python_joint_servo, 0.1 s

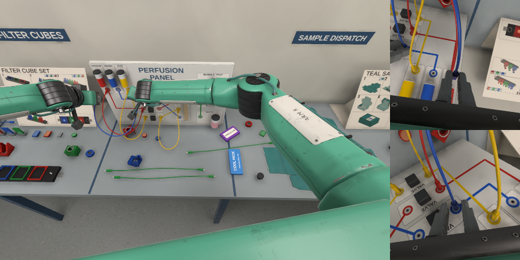R joints 78 1 -100 61 -134 44 -77, 784 134 197, 63 29 -72, 17 85 49, 22. L joints 100 51 -121 100 -134 36 -112, 733 289 272, 70 -13 -70, 18 98 -1, 10. Torso joints 772. Base. Camera 134 -9 757, 62 -11 -78, -17 -99 0
right.servo_j([1.359, 0.012, -1.742, 1.065, -2.336, 0.772, -1.346])
right.gripper.move(0.022)
left.servo_j([1.745, 0.885, -2.104, 1.745, -2.331, 0.632, -1.960])
left.gripper.move(0.010)
torso.move(0.772)
base.move(0.000, 0.000, 0.000)

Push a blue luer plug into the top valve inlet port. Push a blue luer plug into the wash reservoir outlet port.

right.servo_j([1.375, 0.039, -1.749, 1.171, -2.386, 0.869, -1.250])
left.servo_j([1.724, 0.845, -2.082, 1.763, -2.372, 0.676, -1.896])
left.gripper.move(0.000)
torso.move(0.773)
